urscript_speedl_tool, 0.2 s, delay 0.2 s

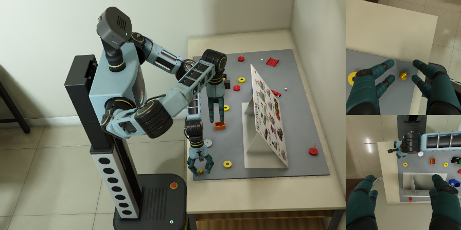R 39 1011 983, 0 100 0, 6 0 100, 112, tips 19 -66 131, 19 66 131, -19 66 131, -19 -66 131. L -45 1378 952, 5 94 -34, -99 0 -16, 36, tips 19 26 132, 19 -26 131, -19 -26 131, -19 26 131. Base. Camera 2213, -9 72 68, 99 13 0

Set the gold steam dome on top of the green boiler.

speedl(in_tool([0.000, 0.000, 0.000, 0.00, 0.00, 0.00]), a=5) # right
rq_move(0) # right
set_thumb([0.000, 0.000, 0.000]) # right
set_index([0.000, 0.000, 0.000]) # right
set_middle([0.000, 0.000, 0.000]) # right
set_ring([0.000, 0.000, 0.000]) # right
speedl(in_tool([-0.003, 0.003, 0.012, -0.01, 0.04, 0.05]), a=5) # left
rq_move(238) # left
set_thumb([0.000, -0.013, 0.002]) # left
set_index([0.000, 0.021, 0.000]) # left
set_middle([0.000, 0.021, 0.000]) # left
set_ring([0.000, -0.013, 0.003]) # left
set_base([0.000, 0.000, 0.00])
